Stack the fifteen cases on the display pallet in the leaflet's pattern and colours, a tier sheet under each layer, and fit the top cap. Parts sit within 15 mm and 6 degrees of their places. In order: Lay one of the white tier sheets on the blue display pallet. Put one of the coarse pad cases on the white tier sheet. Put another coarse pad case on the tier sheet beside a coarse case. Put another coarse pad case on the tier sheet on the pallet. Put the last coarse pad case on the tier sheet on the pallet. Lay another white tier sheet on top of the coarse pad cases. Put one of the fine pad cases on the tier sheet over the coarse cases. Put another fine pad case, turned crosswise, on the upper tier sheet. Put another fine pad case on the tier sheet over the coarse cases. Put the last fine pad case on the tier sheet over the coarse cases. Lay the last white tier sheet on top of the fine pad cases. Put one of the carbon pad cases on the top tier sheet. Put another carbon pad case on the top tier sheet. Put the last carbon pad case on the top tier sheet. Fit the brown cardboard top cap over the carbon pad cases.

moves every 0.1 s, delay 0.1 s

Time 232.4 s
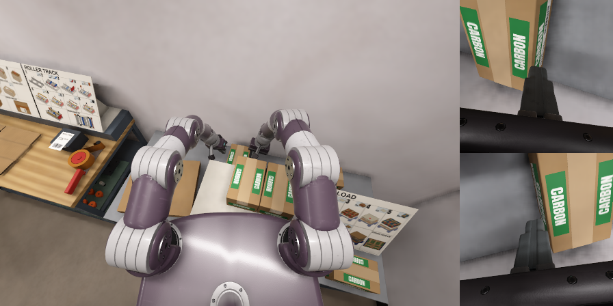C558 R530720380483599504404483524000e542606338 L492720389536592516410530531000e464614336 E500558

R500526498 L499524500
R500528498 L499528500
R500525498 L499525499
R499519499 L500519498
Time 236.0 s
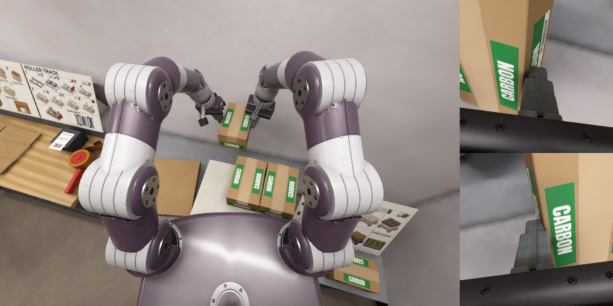C558 R521642371487599504404486524000e539550310 L490642380536592516410531530000e460553312 E500558

R477469470 L488470468499502495500
R472482460499500501500 L483483459498502494500
R468491454499500500500 L479493452498502494500
R467496452499500500500 L478498450498502494500
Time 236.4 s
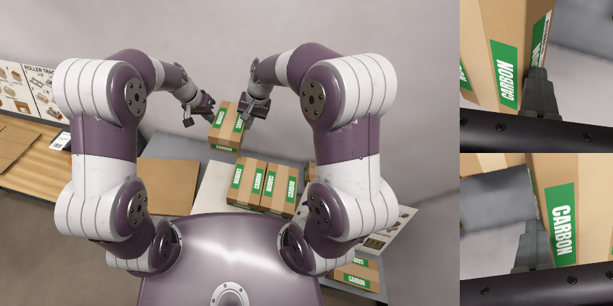C558 R512633356490599503403490524000e536542297 L481634364541590515412535531000e454544298 E500558

R468498453499500500500 L478499450497502494500
R471498457 L481500455497502495500
R474499463499500501500e499497487 L485501460497502496500e493490482
R477500467499500501500 L487503464497502496500e494490488
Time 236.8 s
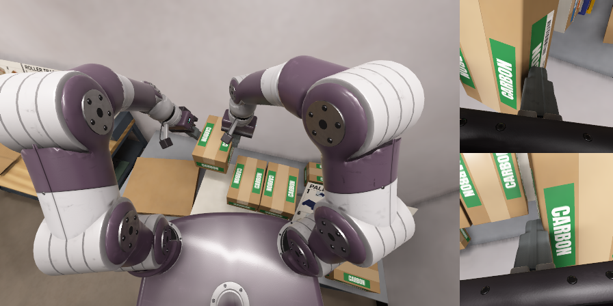C558 R502634338493600501403493524000e534539287 L471634347547587514414541532000e450540286 E500558

R478504470500500501500 L488506467497502496500
R481514475 L492516472
R486523483 L496525479497501497500
R491530492 L501532487
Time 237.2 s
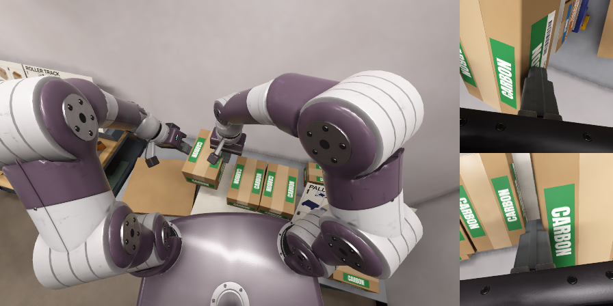C558 R496641327495600501403495525000e531540285 L465641337549586512416544533000e447541285 E500558

R494533499501499502500e494507507 L504536493498501498500e493512529
R495534502 L505537496
R496533502501500502500 L505535496
R496527501 L505528495
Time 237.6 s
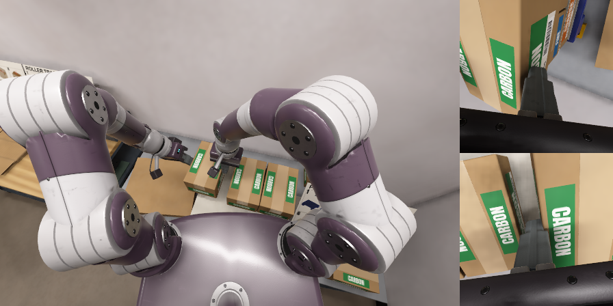C558 R496656326495600499403495524000e526546290 L465657335550586511417544533000e444547295 E500558

R496518501 L505520495
R496508501 L506510495
hold
R496498502 L506500496
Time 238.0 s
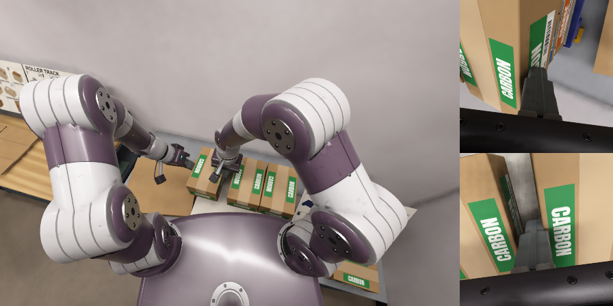C558 R496662326495600499403495524000e524549293 L465662335550586511416544533000e443551299 E500558

hold
hold
R497499503502499502500 L506501496498499498500
R498501503502498502500 L507503496
R497503503 L507504496499499499500
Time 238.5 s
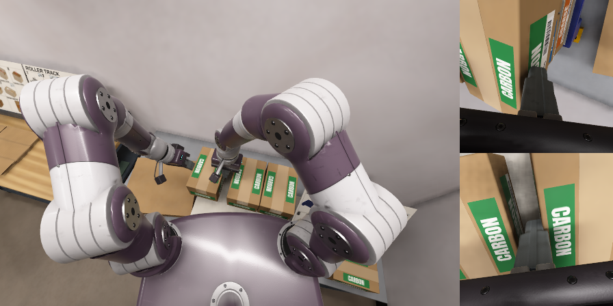C558 R496662326495600499403495523000e524549294 L465663335550586511416544532000e443551300 E500558

R497503502 L506505496499500499500
R498501501 L504503497
R501499500 L502501497
R503498500 L500499498
